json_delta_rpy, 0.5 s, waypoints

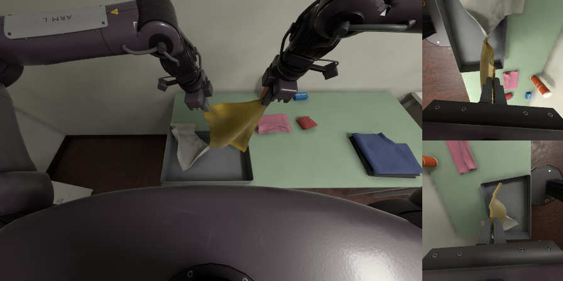R 447 -176 510, 17 6 -98, -98 9 -17, 4. L 463 16 457, 13 -28 -95, 98 -9 16, 3. Base. Head 0 62. Camera 120 0 851, 47 0 -88, 0 -100 0

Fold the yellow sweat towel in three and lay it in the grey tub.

{"right": {"position": {"x": 36.6, "y": 3.2, "z": 34.8}, "rotation": {"roll": -3.3, "pitch": -3.7, "yaw": 4.2}, "grip": 0.06}, "left": {"position": {"x": 20.3, "y": -4.0, "z": 22.1}, "rotation": {"roll": -3.6, "pitch": -4.3, "yaw": 4.3}, "grip": 0.00}, "base": {"forward": 0.1, "left": 0.0, "turn_left": 0.0}}
